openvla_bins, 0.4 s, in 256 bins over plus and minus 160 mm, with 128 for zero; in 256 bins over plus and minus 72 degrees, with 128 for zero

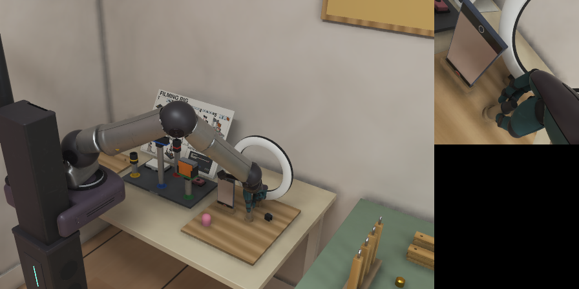R 119 224 1637, -2 88 47, 29 -45 85, 14, tips 15 30 124, 24 60 125, 6 59 125, -10 40 61, -21 39 55. Base. Camera 1781, 2 -88 -47

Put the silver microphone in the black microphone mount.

129 113 120 128 128 128 1 127 128 129 128 128 128 128 129 129 128 129 126 128 129 126 128 128 128
